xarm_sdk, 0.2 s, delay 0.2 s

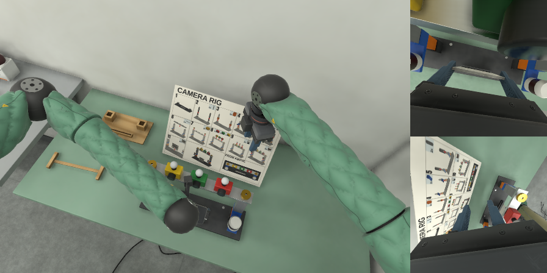R 733 -375 316, 0 0 -100, -88 -48 0, 40. L 551 -252 125, 44 -1 -90, -2 -100 0, 99. Base. Camera 269 -315 978, 55 9 -83, 28 -96 8
right.set_servo_cartesian([732.6, -375.3, 316.5, -180.0, 0.0, -61.2])
right.set_gripper_position(306)
left.set_servo_cartesian([550.8, -252.1, 125.0, -180.0, -26.0, -1.1])
left.set_gripper_position(766)
base.move(0.0, 0.0, 0.0)

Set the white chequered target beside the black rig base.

right.set_servo_cartesian([732.4, -375.3, 316.1, -180.0, 0.0, -61.2])
left.set_servo_cartesian([550.4, -253.4, 102.6, -180.1, -26.0, -1.1])
left.set_gripper_position(680)
